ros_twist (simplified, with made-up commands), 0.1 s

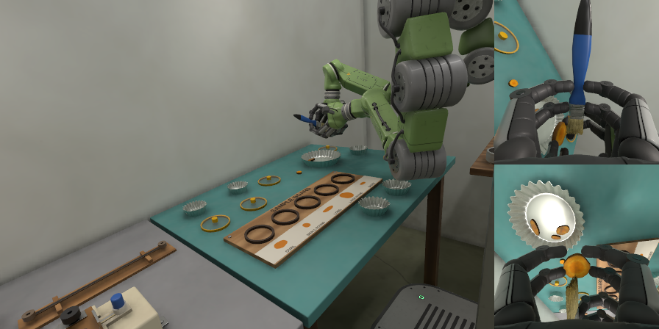R 478 -68 126, 2 20 -98, -100 10 0, 18, tips 18 -20 128, 18 14 127, -18 26 131, -18 -24 131. L 499 10 197, 96 4 -28, 26 -43 86, 10, tips 18 15 130, 18 -11 130, -18 -18 130, -18 19 130. Base. Camera -169 890 413, 75 -59 -30, -65 -74 -15

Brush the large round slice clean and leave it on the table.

right_twist: {linear: {x: 0.002, y: -0.004, z: -0.001}, angular: {x: 0.00, y: 0.00, z: 0.00}}
right_gripper: {position: 0.018}
right_thumb: {thumb_x: 0.000, thumb_y: 0.000, thumb_z: 0.000}
right_index: {index_x: 0.000, index_y: 0.000, index_z: 0.000}
right_middle: {middle_x: 0.000, middle_y: 0.000, middle_z: 0.000}
right_ring: {ring_x: 0.000, ring_y: 0.000, ring_z: 0.000}
left_twist: {linear: {x: -0.001, y: 0.023, z: -0.002}, angular: {x: -0.01, y: -0.68, z: -0.35}}
left_gripper: {position: 0.000}
left_thumb: {thumb_x: 0.000, thumb_y: 0.000, thumb_z: 0.000}
left_index: {index_x: 0.000, index_y: 0.000, index_z: 0.000}
left_middle: {middle_x: 0.000, middle_y: 0.000, middle_z: 0.000}
left_ring: {ring_x: 0.000, ring_y: 0.000, ring_z: 0.000}
cmd_vel: {linear: {x: 0.000, y: 0.000}, angular: {z: 0.00}}
